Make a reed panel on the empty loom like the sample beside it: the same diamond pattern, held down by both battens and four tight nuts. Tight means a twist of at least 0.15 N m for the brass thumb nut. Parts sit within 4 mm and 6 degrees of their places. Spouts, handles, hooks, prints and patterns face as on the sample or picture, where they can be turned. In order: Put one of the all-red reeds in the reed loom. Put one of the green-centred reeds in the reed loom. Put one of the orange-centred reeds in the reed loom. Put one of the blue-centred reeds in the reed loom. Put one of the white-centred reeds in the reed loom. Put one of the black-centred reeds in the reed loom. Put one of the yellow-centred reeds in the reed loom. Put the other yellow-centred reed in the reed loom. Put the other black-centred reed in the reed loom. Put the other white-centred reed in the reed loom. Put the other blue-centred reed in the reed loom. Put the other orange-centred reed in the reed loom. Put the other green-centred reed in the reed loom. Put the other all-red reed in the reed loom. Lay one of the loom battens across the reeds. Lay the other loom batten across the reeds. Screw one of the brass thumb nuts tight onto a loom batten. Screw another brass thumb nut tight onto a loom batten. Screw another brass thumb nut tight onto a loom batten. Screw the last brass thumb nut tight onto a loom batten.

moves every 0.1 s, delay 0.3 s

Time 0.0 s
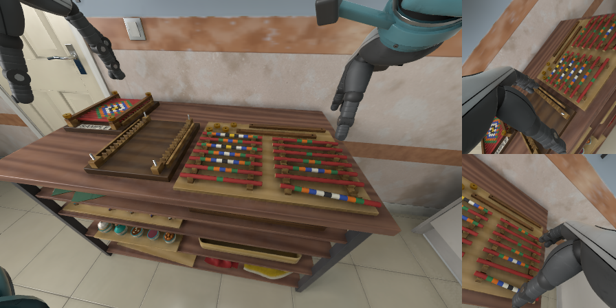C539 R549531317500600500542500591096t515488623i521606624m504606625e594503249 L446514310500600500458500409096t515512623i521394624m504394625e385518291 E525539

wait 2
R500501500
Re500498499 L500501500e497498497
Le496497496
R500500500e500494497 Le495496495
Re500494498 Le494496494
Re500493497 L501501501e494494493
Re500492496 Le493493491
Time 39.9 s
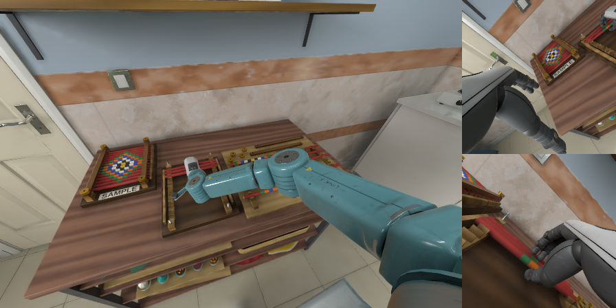C541 R456627373483583553473445579027t514526625i524568625m506567625e537570318 L395565266500600500538500407096t515512623i521394624m504394625e374538180 E478541

R536472491494500498500e541474515
R548487487492500497500
R554497486491500497500
R555500486492500497500
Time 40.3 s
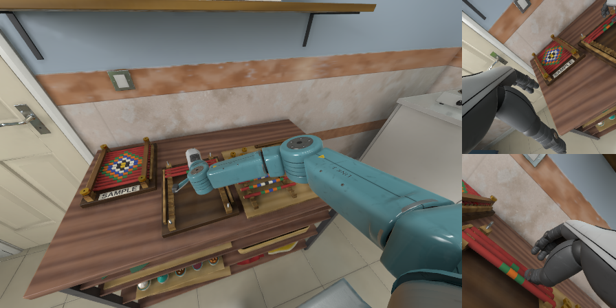C541 R464615371484586549473449581027t514526625i524568625m506568625e548561323 L395565266500600500538500407096t515512623i521394624m504394625e374538180 E478541

R555501486492500497500e552488496
R555501485491501497500e551486493
R556501485491501497500e551486489
R556502485491501497500e552488484
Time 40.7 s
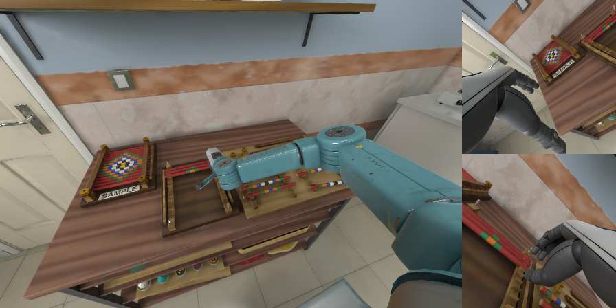C541 R487614365488591539471460587027t514526625i524568625m506568625e570556324 L395565266500600500538500407096t515512623i521394624m504394625e374538180 E478541

R555501486492500497500e550487480
R555501486492500497500e548486476
R555502486491500498500e548487471
R554502486491501498500e545488468
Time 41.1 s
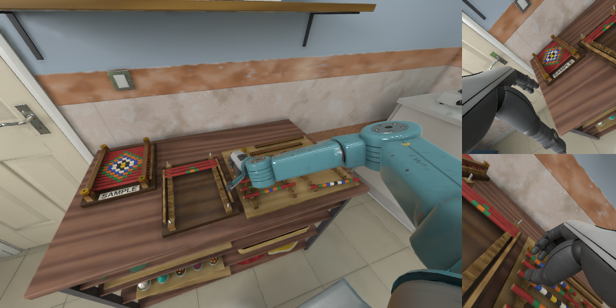C541 R510614358492596528470471591027t514526625i524568625m506568625e591551318 L395565266500600500538500407096t515512623i521394624m504394625e374538180 E478541

R550509487493501497500
R544516489494500498500
R530521492496500499500
R515521496
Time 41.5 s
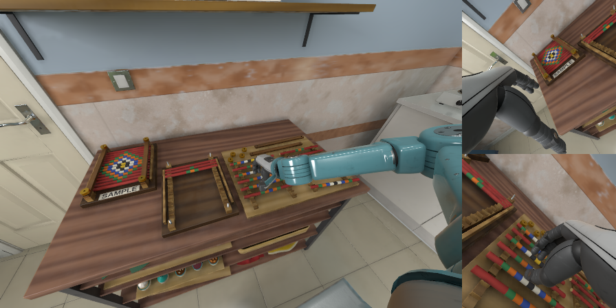C541 R532616352495598517470483594027t514526625i524568625m506568625e609547305 L395565266500600500538500407096t515512623i521394624m504394625e374538180 E478541

R504514499
R500506500
hold
hold
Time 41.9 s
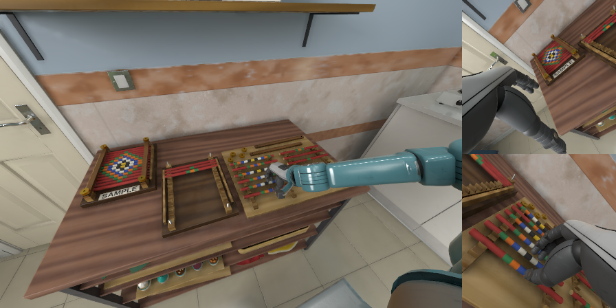C541 R541624350496599513470486594027t514526625i524568625m506568625e614548300 L395565266500600500538500407096t515512623i521394624m504394625e374538180 E478541

hold
R499509501t501507500i500495500m500495500
R499518501i500490500
R499520500i500495500m500495500
R500516500t500506500i500494500m500495500
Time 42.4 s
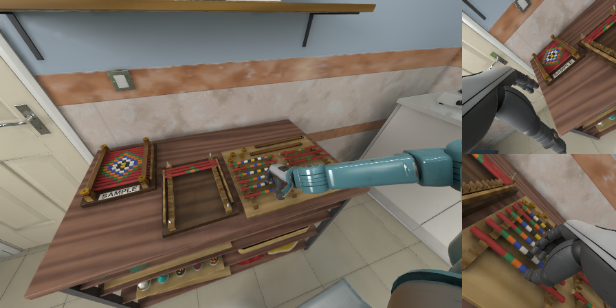C541 R541624350496599513470486594027t514526625i524568625m506567625e613548301 L395565266500600500538500407096t515512623i521394624m504394625e374538180 E478541

R500509500t500501500i500499500m500499500
Rt501511496i499494498m500495498
Rt502521491i498489496m499491495
R500499500t503526489i497486495m499488495
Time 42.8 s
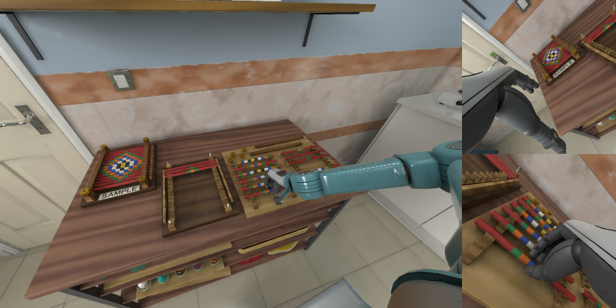C541 R540632350496599513470486594012t515534625i524560626m506561625e611551303 L395565266500600500538500407096t515512623i521394624m504394625e374538180 E478541

R500497500t503527488i497485494m499488494
R500494500t503529486i497483493m499486493
R500488500t503528487m500487494
R499479501t503526488i497485494m500488494
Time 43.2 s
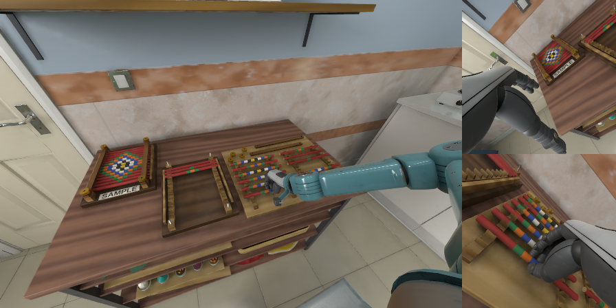C541 R540632350496599513470486594007t515537623i524559625m506559624e611551302 L395565266500600500538500407096t515512623i521394624m504394625e374538180 E478541

R493467502502500500500t503524490i496487495m500489495e505487498
R485460503504500501500t503521491i497489495m499490495e499488503
R469468506506500501500t503519493i497489496m499491496
R455482509507499502500t502517493i498490496m499492496
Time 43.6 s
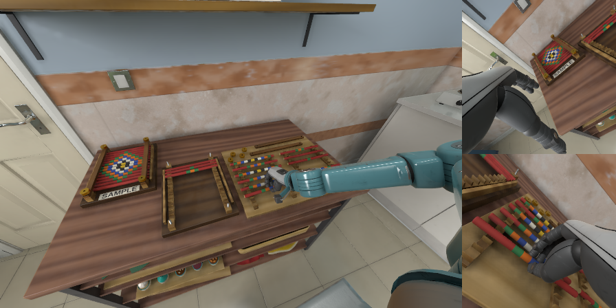C541 R540625350496599514470486594007t515537624i525558625m507559625e613548301 L395565266500600500538500407096t515512623i521394624m504394625e374538180 E478541

R446493511508499503500t502517494i498490497
R445499512508500503500t502516494m499493497
R445501512508500503500t502517493m499492496e451512529
R445500512509499503500i498490496e450512524
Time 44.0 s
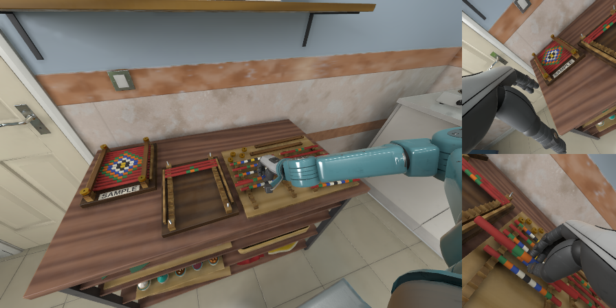C541 R526614353493597522470477592007t515536624i523559625m507559625e603548311 L395564266500600500538500407096t515512623i521394624m504394625e374538180 E478541

R445500511509499502500t502517494m500492497e448512520
R445501511509500503500t503519493i498489496m500492496e448515515
R444501512508500503500t503522492i498488496m500491496e448514511
R445501511508499503500e448514506
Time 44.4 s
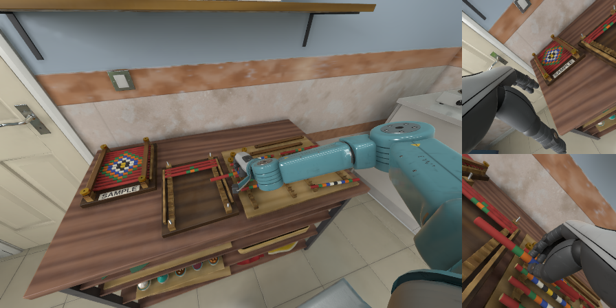C541 R502614359489594533471465589007t515536624i524558625m506559624e582554321 L395565266500600500538500407096t515512623i521394624m504394625e374538180 E478541

R445500512509499503500t503521492e448513502
R446502511509500503500t503519493i498489496e448513498
R450510511507500502500t502516494i498491496m499493497e450516494
R457518510506499502500t502514495e455517490
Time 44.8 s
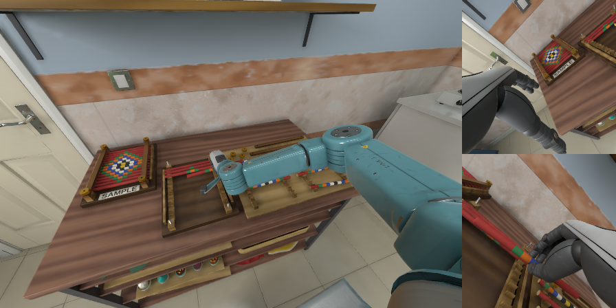C541 R479614364486589544472454584007t515536624i524558626m507559625e560559324 L395565266500600500538500407096t515512623i521394624m504394625e374538180 E478541

R473522506t502513495i498492497m499494497
R489521503
R499514501t502516494i498491497m500493497
Rt503519493i498489496m500492497
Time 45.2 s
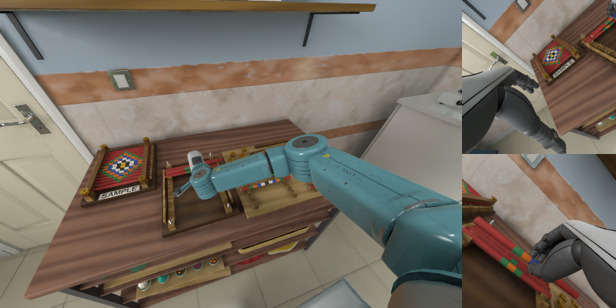C541 R459619368483583552473445579008t515536624i524559625m506559625e541566320 L395564266500600500538500407096t515512623i521394624m504394625e374538180 E478541

Rt503522492i498488496m500491496
R500500500i498488495
Rt503521492m499490495
R500503500500501501500t503519493i498488496m499491496
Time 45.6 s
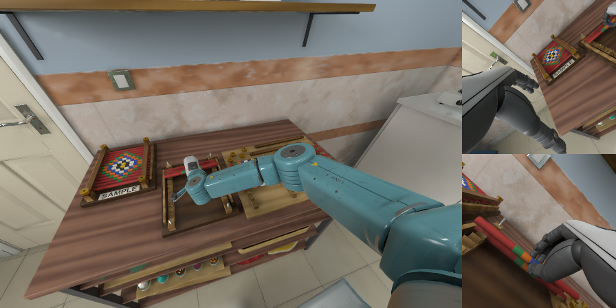C541 R458623368482583553473445579007t515536624i523559625m507559625e540568319 L395564266500600500538500407096t515512623i521394624m504394625e374538180 E478541

R501508501500501503500t502517494i499490497m499492497
R501512501500501503500t502516494
R501512500t502515495m499493497
R500508499t502513496i498492497m499494497
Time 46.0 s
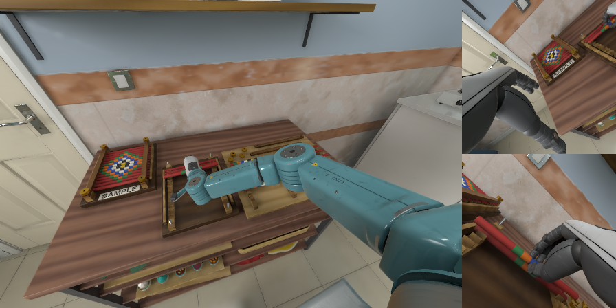C541 R458624368482583553474444579007t515536624i523559625m506559625e540569319 L395565266500600500538500407096t515512623i521394624m504394625e374538180 E478541

R500504499t502511496i498493497
Rt502510497m500495498
hold
Rt502513496i499492497m500495498
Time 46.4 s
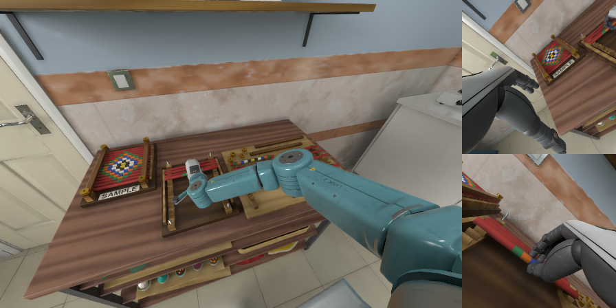C541 R458628369481583553476444579008t515536624i524558626m506559625e540571318 L395565266500600500538500407096t515512623i521394624m504394625e374538180 E478541

Rt502515495i499491497m500494497
Rt502516495e503510496
R499501500e507521491
Rt501515495e508527487
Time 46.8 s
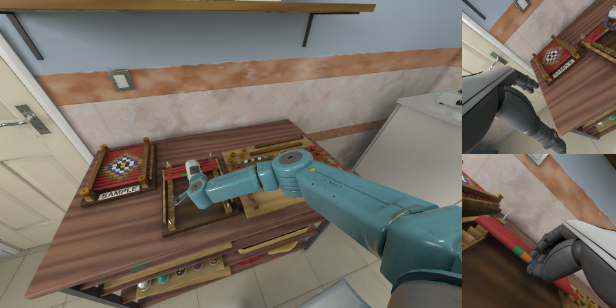C541 R458628369480583553476444579008t515535624i524558625m506559625e540571318 L395565266500600500538500407096t515512623i521394624m504394625e374538180 E478541

Re507528484
Rt501513496e506527482
Rt502512496i498492498m499494498e503527481
Rm499495498e501526479
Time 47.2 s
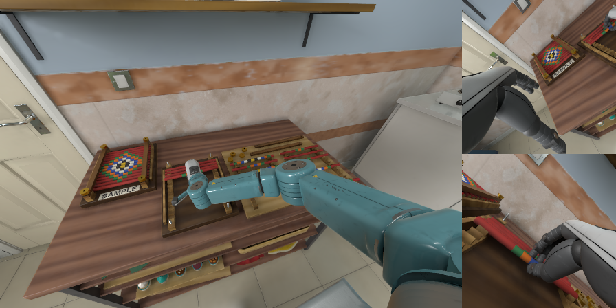C541 R458628368481583553476444579008t515536624i524558625m506559625e543581313 L395565266500600500538500407096t515512623i521394624m504394625e374538180 E478541

Rt502511496e499525477
Rt501510497i499493497e496524476
Rt501509497i499494497m500496498e494522475
R501501501i499495498m500497499e491520474
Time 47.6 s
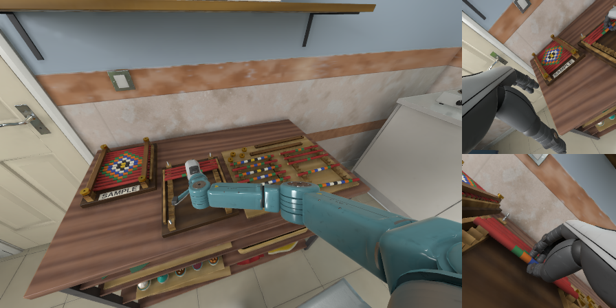C541 R458628368480583553476444579008t515535624i524558626m506559625e543592305 L395565266500600500538500407096t515512623i521394624m504394625e374538180 E478541

Rt501510497i498494498m500496498e489518472
Rt502514495i498492497m500494497e486517472
Rt502516495i498491497e484514472
Re482511472
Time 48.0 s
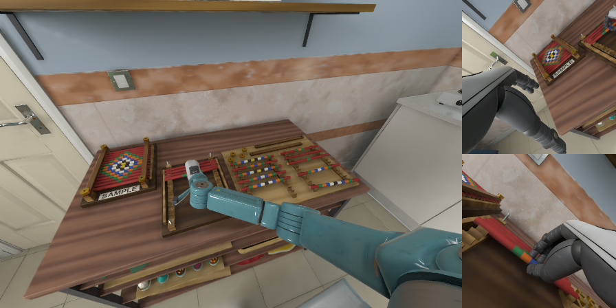C541 R458628369480583552476444579008t515535624i524558625m506559625e540600294 L395565266500600500538500407096t515512623i521394624m504394625e374538180 E478541

Rt502517494i498490496m500493497e483508475
Rt502516494
Rt502515495i499491497m500494498
hold
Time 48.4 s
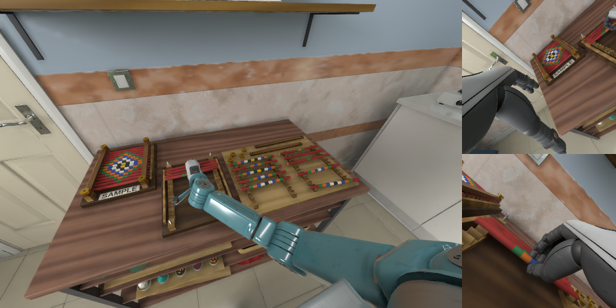C541 R458628369480583553476444579008t515536624i524558625m506559624e534605283 L395565266500600500538500407096t515512623i521394624m504394625e374538180 E478541

hold
Rt502514495i498492497
Rt501513496
Rt501510497i499494498m499496498
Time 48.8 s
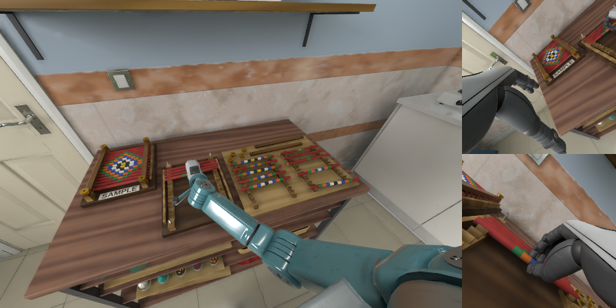C541 R458628369481583553476444579008t515536624i524558625m507559625e533605282 L395564266500600500538500407096t515512623i521394624m504394625e374538180 E478541

Rt500504499i500498499m500498499
Rt501500500i500501500m500501500
Rt500499500i500502500m500502500
Rt500499500i500502500m500502500
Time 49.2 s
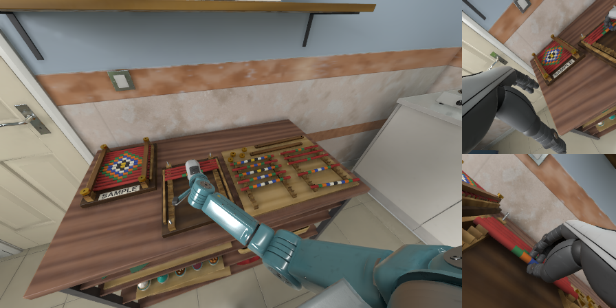C541 R458628369481583553476444579008t515535624i524558625m506559625e533605282 L395564266500600500538500407096t515512623i521394624m504394625e374538180 E478541

Rt500498499i500503500m500503500
Rt500495499i500506500m500505500
Rt500493499i500510500m500506500
Rt500494500i500507500
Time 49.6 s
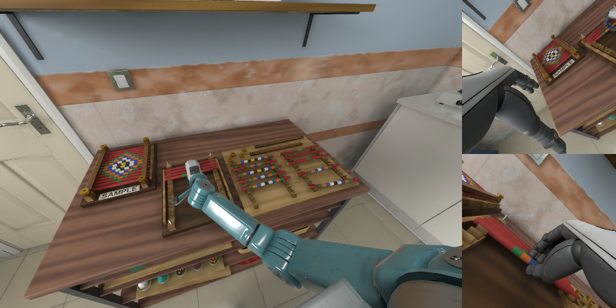C541 R458628369481583553476444579012t515533625i524560625m506561625e533605282 L395564266500600500538500407096t515512623i521394624m504394625e374538180 E478541

Rm500503501
R500499500i500500501e502499504
R500492500i500499500e505498508
R502482501i500499500e509496513
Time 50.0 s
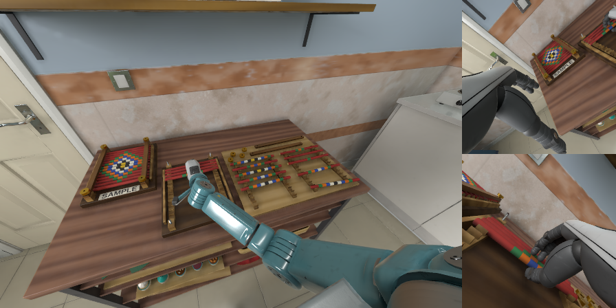C541 R458628369481583553476444579026t515527624i524568625m507567625e533605282 L395565266500600500538500407096t515512623i521394624m504394625e374538180 E478541

R509470501499500500500e518494520
R520464501497500499500e524495521
R535473502496500498500e531500514
R548487504495500498500e539503507
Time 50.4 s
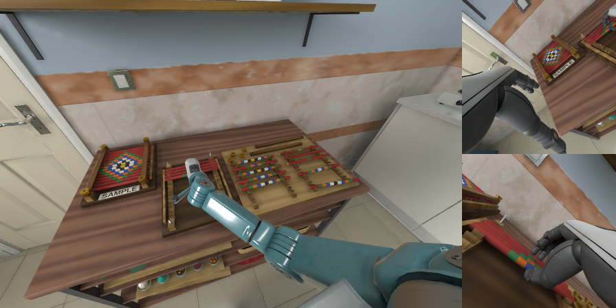C541 R458623369481583553476444579027t515525624i524567625m507568626e538603287 L395565266500600500538500407096t515512623i521394624m504394625e374538180 E478541

R555497505495500498500e545503503
R556499505495500498500e546501501
R556501504495500498500e546498500
R556501504495500498500e547495500
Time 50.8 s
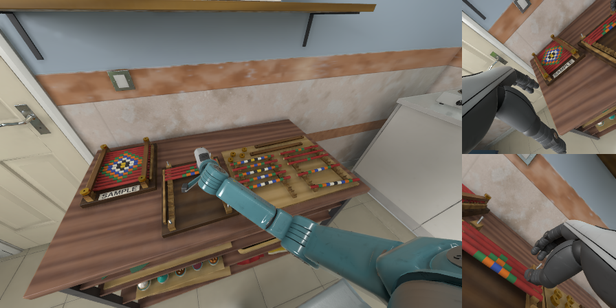C541 R475614370483586548475449582027t515525624i524567625m507568626e553604291 L395565266500600500538500407096t515512623i521394624m504394625e374538180 E478541

R556500504495500498500e547491499
R555500505495500498500e546488498
R555501505495501499500e546485496
R556501504496501498500
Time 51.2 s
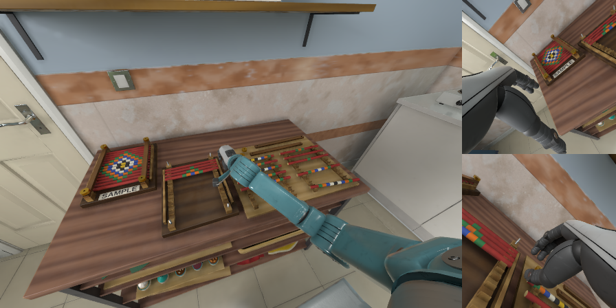C541 R498614371485590542473456586027t515525624i524567625m507568626e573602291 L395565266500600500538500407096t515512623i521394624m504394625e374538180 E478541

R556501504495500498500
R555500505495500498500
R556500505495500498500
R556501504495500498500
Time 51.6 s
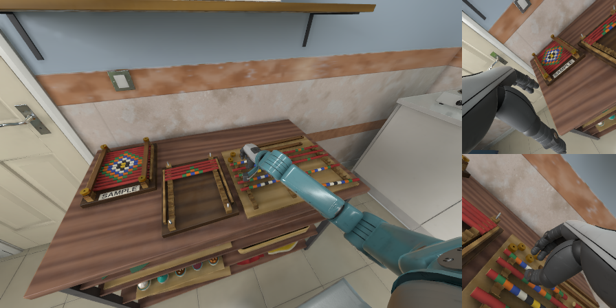C541 R521615373487592536472462588027t515525624i524567625m507568626e592595289 L395565266500600500538500407096t515512623i521394624m504394625e374538180 E478541

R556501504495500498500
R556501505495500498500
R556501505495500498500
R556501504495501498500
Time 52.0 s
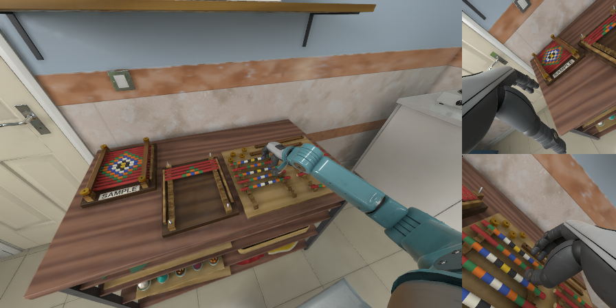C541 R545615375490595529471469591027t515525624i524567625m507568626e609583286 L395565266500600500538500407096t515512623i521394624m504394625e374538180 E478541

R556501504495501498500e524456495
R555501504495500498500
R555500504495500498500
R555501504495500498500
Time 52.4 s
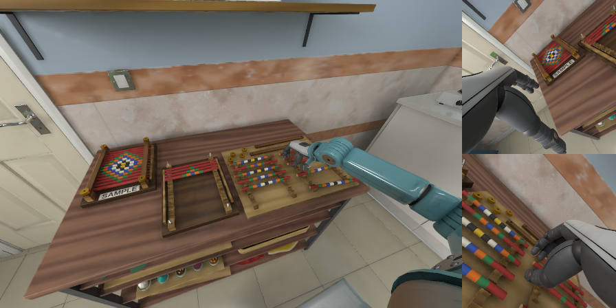C541 R568616377492597522471476593027t515525624i524567625m507568626e620566283 L395565266500600500538500407096t515512623i521394624m504394625e374538180 E478541

R552508504496500499500
R546516504497500499500
R530521502
R513521500
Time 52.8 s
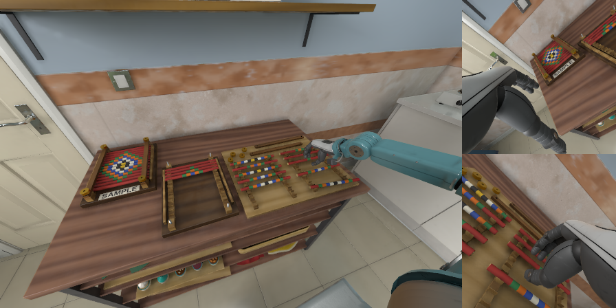C541 R591616378495599516470483594027t515525624i524567625m507568626e624551284 L395565266500600500538500407096t515512623i521394624m504394625e374538180 E478541

R503515500
R500506500
hold
hold
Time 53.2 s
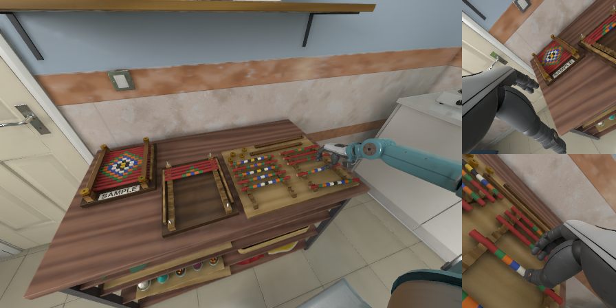C541 R602624379495599514470485594027t515525624i524567625m507568626e623559283 L395565266500600500538500407096t515512623i521394624m504394625e374538180 E478541

hold
R500509501499500500500t500501500i500498500m500497499
R499517501t500507500i500493500m500494499
R499519501t500510500i500493500
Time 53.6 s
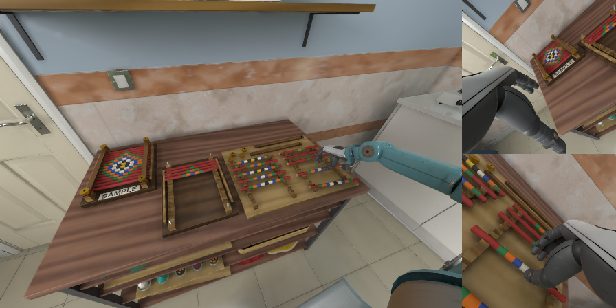C541 R602625379496599514470485594027t515525624i524567625m507568626e623559283 L395565266500600500538500407096t515512623i521394624m504394625e374538180 E478541

R500514501m500496500
R500508500t500503500i500496500m500496500
Ri500499500m500499500
Rt501512496i499493498m499495498
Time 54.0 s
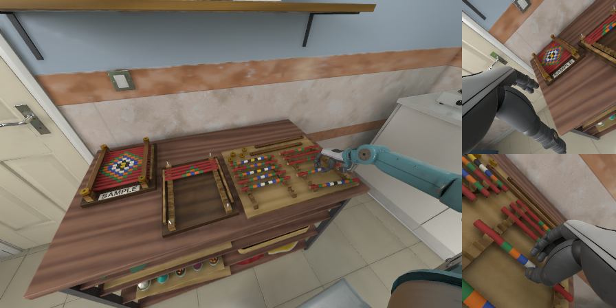C541 R602631379496599513470486594014t515532624i524561625m506562625e620565283 L395565266500600500538500407096t515512623i521394624m504394625e374538180 E478541

Rt503527488i497487495m499489494
R500498500t505535481i496482492m499484491
R500494500t505532483m499485492
R500487500t505532484i497480492m499484492
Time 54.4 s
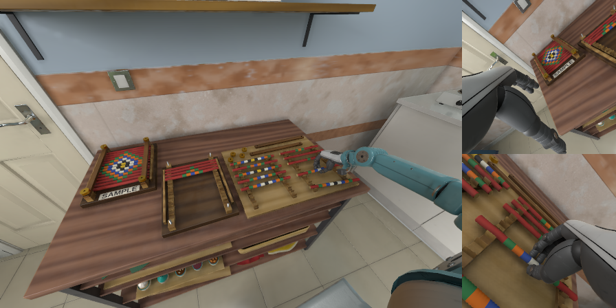C541 R602632380496599513470486594009t515536624i524559625m506560625e620566283 L395565266500600500538500407096t515512623i521394624m504394625e374538180 E478541

R499479500t505531484
R494467499t504530485i498481492
R485459499t504527487i498484493m500487494
R468468497t503523490i498486494m499488495
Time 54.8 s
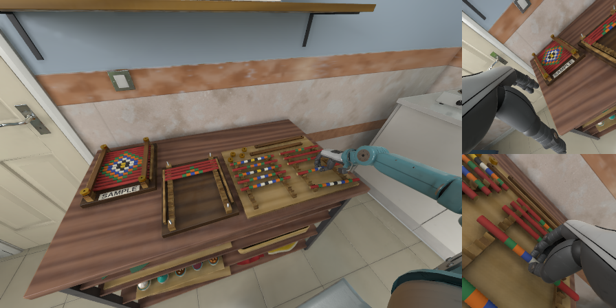C541 R602628379496599513470486594006t515538623i523559625m506559624e622561283 L395565266500600500538500407096t515512623i521394624m504394625e374538180 E478541

R453482495t503520491i498488495m499490495
R446493495501500501500t503518493i497489496m499490496
R444498495t503517494i497490496m500491496
R444500495502500501500t503516494m500492496
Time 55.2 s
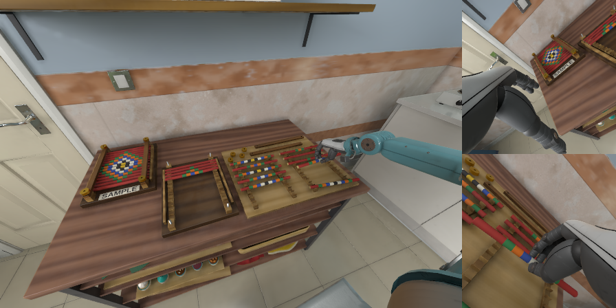C541 R593615378496599513470486594006t515538623i525558625m506560625e624551284 L395565266500600500538500407096t515512623i521394624m504394625e374538180 E478541

R443500495503500501500i498491496
R443500495503500501500t502516494i499491497m499493497
R443500494503500501500t503519492i498489496m499492496
R444500494504500501500t503522490i498487495m499490495
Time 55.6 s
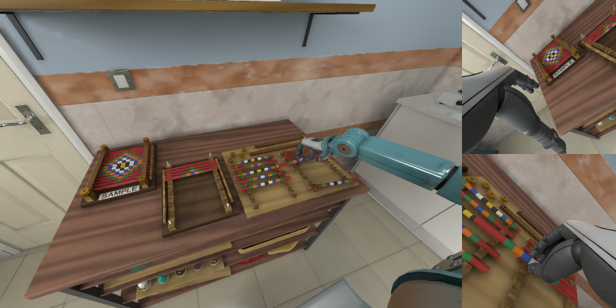C541 R569614376495599515470484594007t515537623i523559625m507559624e618566286 L395565266500600500538500407096t515512623i521394624m504394625e374538180 E478541

R444500494504500502500
R444500494505499502500t503524490i498486495m499488495
R444500494505499501500i497485494
R444501494505500501500t503525489m500488494
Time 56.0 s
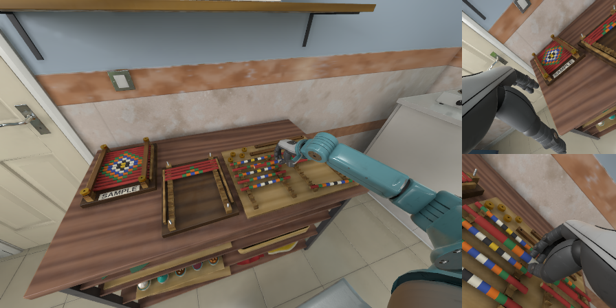C541 R546614374494598520471479593007t515537623i524559625m506559624e606581291 L395565266500600500538500407096t515512623i521394624m504394625e374538180 E478541

R443501494506500502500t503523490i497487494m500489494
R444501494506499502500t503521491i498487495m500490495
R444501494506499502500t503520493i499488496m499491496
R444500494507500503500i499489496
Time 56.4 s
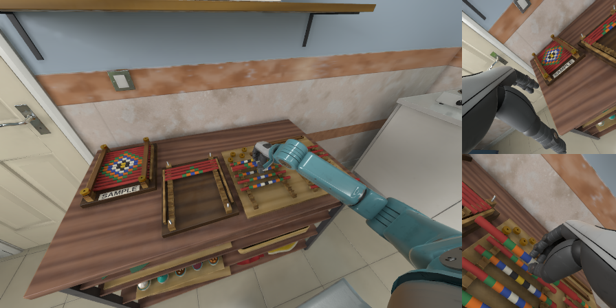C541 R522614371492596527471472591006t515537623i523558625m506559625e589592295 L395565266500600500538500407096t515512623i521394624m504394625e374538180 E478541

R444500493507500503500t503519493e456513502
R444501493508500502500t502517494i498491497m500493497e457509501
R444501494508499502500t502515494i498492497m500494497
R444501493509499503500t502513496i498493498m500495498
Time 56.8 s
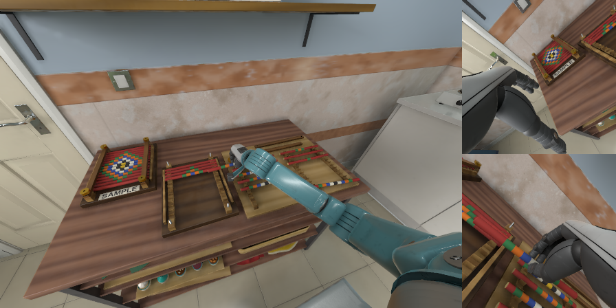C541 R498614369488593536472462588007t515536624i524558625m506559624e571599296 L395565266500600500538500407096t515512623i521394624m504394625e374538180 E478541

R445502493509499503500t502512496i499494498
R449510494508500503500t502511496
R456517495506500502500m499496498
R473522497504500502500e479500494
